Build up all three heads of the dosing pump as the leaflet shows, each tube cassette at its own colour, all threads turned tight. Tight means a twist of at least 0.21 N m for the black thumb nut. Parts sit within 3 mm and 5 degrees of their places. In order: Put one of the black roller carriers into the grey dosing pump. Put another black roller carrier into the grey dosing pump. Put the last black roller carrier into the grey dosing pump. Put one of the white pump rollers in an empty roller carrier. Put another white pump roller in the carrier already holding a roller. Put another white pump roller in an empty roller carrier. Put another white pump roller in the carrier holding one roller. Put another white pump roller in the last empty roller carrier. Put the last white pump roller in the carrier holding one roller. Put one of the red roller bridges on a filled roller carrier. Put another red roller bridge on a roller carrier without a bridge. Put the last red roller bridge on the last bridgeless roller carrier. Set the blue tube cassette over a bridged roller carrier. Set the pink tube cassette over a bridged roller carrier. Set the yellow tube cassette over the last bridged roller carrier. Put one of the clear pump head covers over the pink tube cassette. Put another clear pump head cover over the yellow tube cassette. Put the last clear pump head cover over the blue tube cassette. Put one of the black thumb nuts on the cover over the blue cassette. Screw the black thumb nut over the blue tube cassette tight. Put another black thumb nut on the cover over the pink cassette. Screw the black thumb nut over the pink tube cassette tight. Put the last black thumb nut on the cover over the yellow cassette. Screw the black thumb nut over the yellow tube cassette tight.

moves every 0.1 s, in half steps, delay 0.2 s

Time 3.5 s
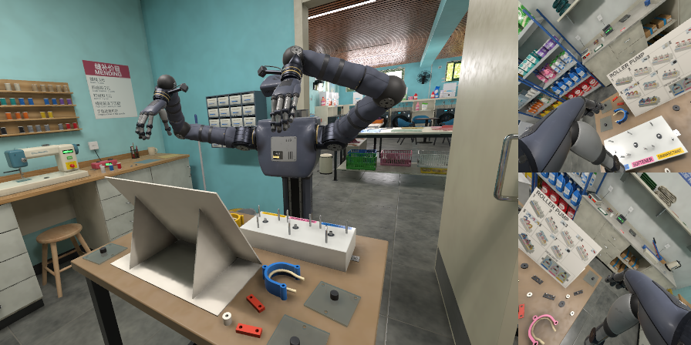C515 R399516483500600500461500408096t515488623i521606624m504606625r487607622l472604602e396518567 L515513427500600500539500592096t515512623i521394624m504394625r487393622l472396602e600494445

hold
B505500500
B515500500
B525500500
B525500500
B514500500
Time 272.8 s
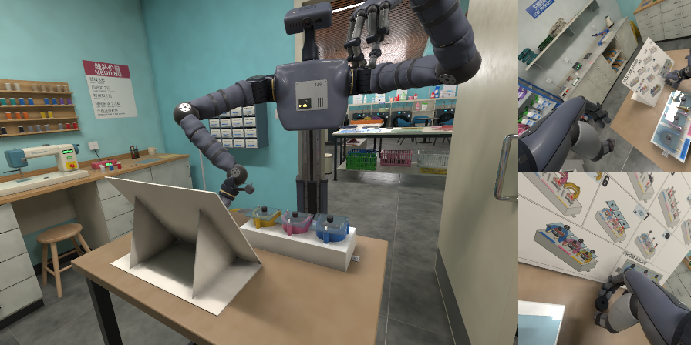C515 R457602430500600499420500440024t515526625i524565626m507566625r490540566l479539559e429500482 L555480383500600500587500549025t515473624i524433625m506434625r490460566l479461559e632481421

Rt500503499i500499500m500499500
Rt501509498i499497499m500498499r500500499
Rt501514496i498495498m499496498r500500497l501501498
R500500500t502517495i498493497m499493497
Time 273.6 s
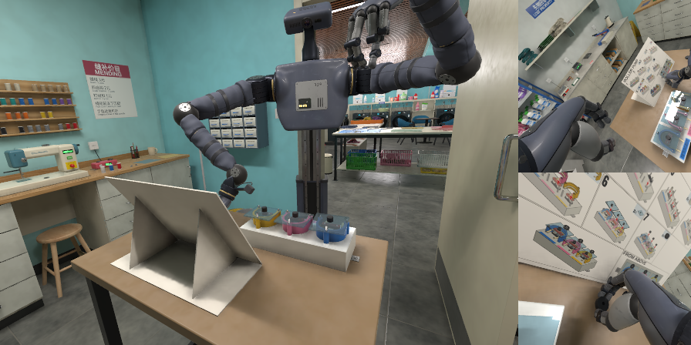C515 R457601430500600499420500440019t515529624i523563625m506564625r490541563l479540557e429499483 L555480383500600500587500549025t515473624i524433625m506434625r490460566l479461559e632481421

R535424485500480500500r500500497l500500498e492456498
R556420477500474500500
R573428467501472502500i499494498r500501497l500501498
R584438461501472502500
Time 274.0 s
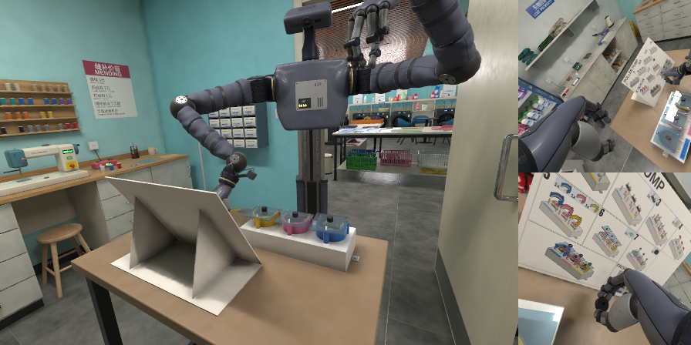C515 R464584427500600499430500428020t515529624i524562626m506564625r490540559l479540554e427491483 L555480383500600500587500549025t515473624i524433625m506434625r490460566l479461559e632481421

R593450458500472500500e533480443
R598460458502472499500r499501498l500501498e539480438
R598468458502472499500e548490437
R600472457500472500500e552490437
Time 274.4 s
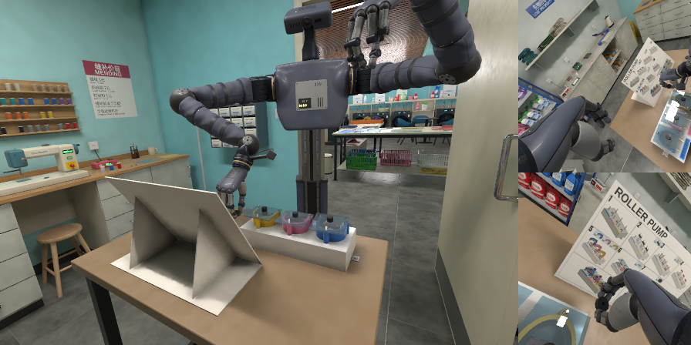C515 R483573419500600500447500415020t515529624i524562625m506564625r490541557l479541552e433487472 L555480383500600500587500549025t515473624i524433625m506434625r490460566l479461559e632481421

R601474456499472498500e558490439
R601478456499474498500e560490442
R601480456500474500500
R603482455500472500500
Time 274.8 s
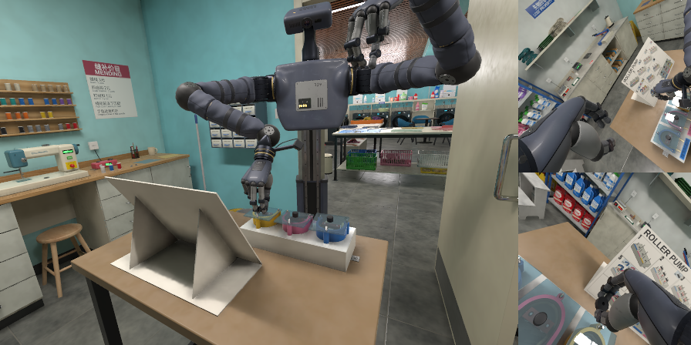C515 R502568410500600500463500407020t515529624i524562625m506564625r490542556l478542551e445484458 L555480383500600500587500549025t515473624i524433625m506434625r490460566l479461559e632481421

R603486455499472498500e569500455
R600494457499472498500e573500458
R588506461498476501500t500514496i499493498m500493497r500501500e569508464
R572518470500480500500t500515496i499492498m500492497e555514475
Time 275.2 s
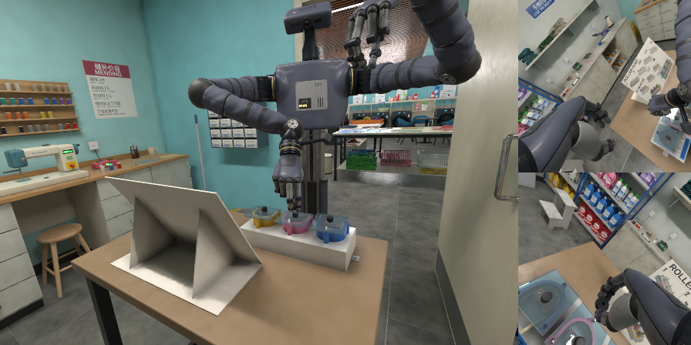C515 R524565400500600500482500402020t515529624i524562625m506564625r490542556l478542551e460484448 L555480383500600500587500549025t515473624i524433625m506434625r490460566l479461559e633481421

R546526480499484498500t501516496
R522528490499488498500
R505518497
R500506500
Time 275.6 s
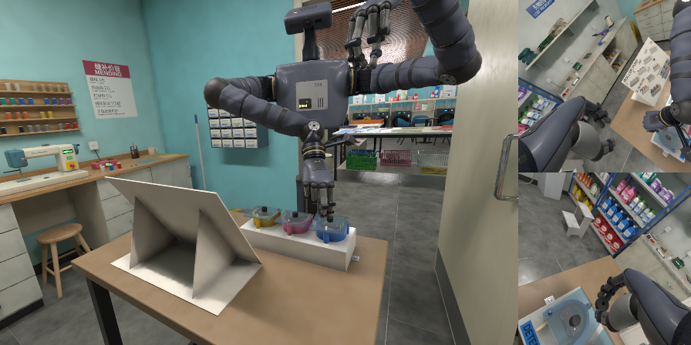C515 R538569395500600500497500400019t514529625i524562626m506564625r490543556l478542551e469488445 L556480383500600500587500550025t515473624i524433625m506434625r490460566l479461559e632481421

hold
hold
R501508502
R501516502
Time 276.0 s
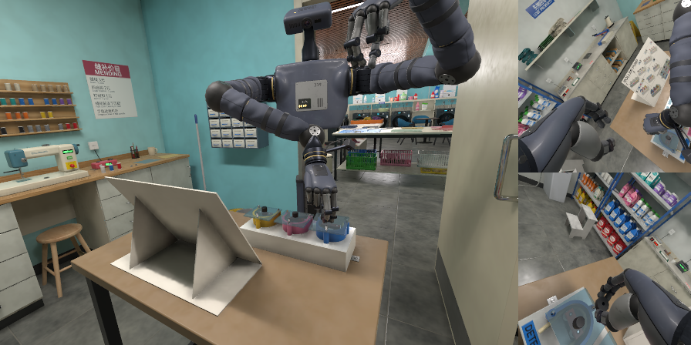C515 R538571394500600500498500400019t514529625i524562626m506564625r490543556l478542551e469488445 L555480383500600500587500549025t515473624i524433625m506434625r490460566l479461559e632481421

R500518500
R500514500
R501512502
R501512502
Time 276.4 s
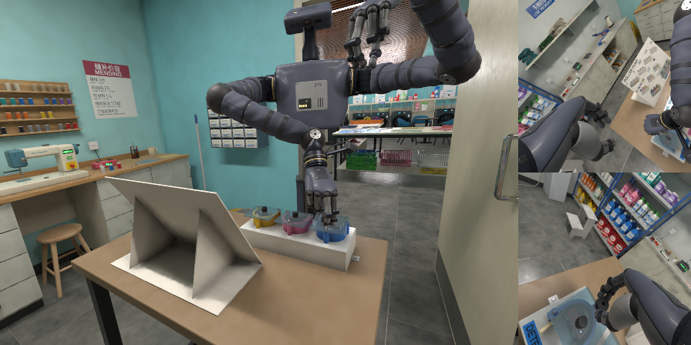C515 R538574394500600500498500400019t514529625i524562626m506564625r490543556l478542551e470491445 L555480383500600500587500549025t515473624i524433625m506434625r490460566l479461559e632481421

hold
hold
hold
hold
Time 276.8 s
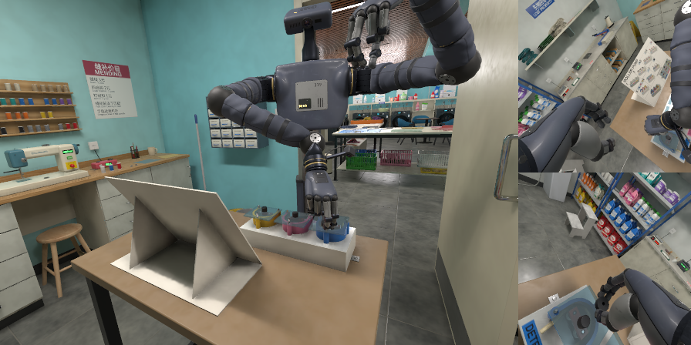C515 R538576394500600500498500400019t514529625i524562626m506564625r490543556l478542551e470492445 L555480383500600500587500549025t515473624i524433625m506434625r490460566l479461559e632481421

hold
hold
R501500502
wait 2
R501504502
R501508502500508500500
R501506502500546500500e536518492
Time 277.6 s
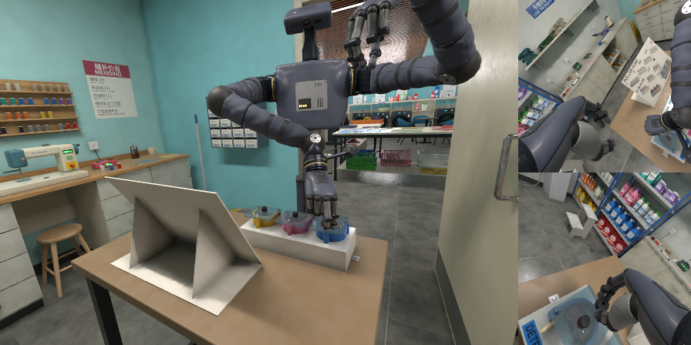C515 R538576394500600500497500400019t514529625i524562626m506564625r490543556l478542551e470492445 L555480383500600500587500549025t515473624i524433625m506434625r490460566l479461559e632481421

R503502501500588500500
R503500501500608500500e580536488
R501500502500612500500
R503498501500612500500t504515496m500491496e589560504
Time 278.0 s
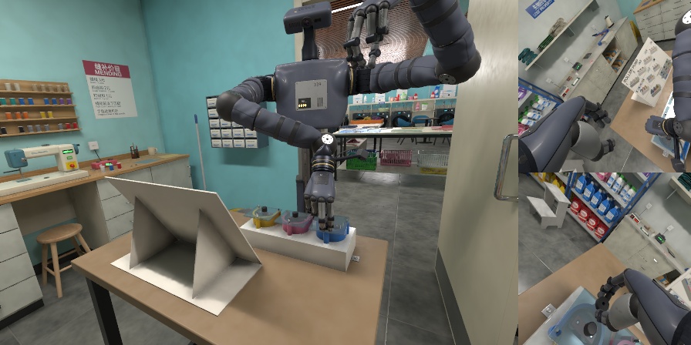C515 R538577394500600500448500415019t513529625i524562626m506565625r490543556l478542551e481498443 L555480383500600500587500549025t515473624i524433625m506434625r490460566l479461559e632481421

R502500504501606502500t503511497i499494498m500493497e587572517
R503500505501568502500t501504499i500498499m500497499
R503500505t500499500i500501500m500501500
R502500504500504500500t499497500i499501500m500502500
